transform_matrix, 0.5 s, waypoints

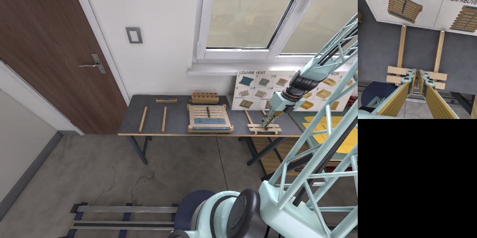R 567 -394 48, 0 0 -100, -1 -100 0, 9. Base. Head 0 50. Camera 57 210 707, 64 0 -77, 0 -100 0
matrix: 1.000 -0.009 -0.001 0.567 -0.009 -1.000 0.000 -0.394 -0.001 0.000 -1.000 0.048; gripper: 0.009
base: 0.000 0.000 0.000
head: 0.000 0.877

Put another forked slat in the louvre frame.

matrix: 1.000 -0.008 0.009 0.569 -0.008 -1.000 -0.012 -0.370 0.009 0.012 -1.000 0.106; gripper: 0.000
base: 0.000 -0.001 0.000
head: 0.009 0.877
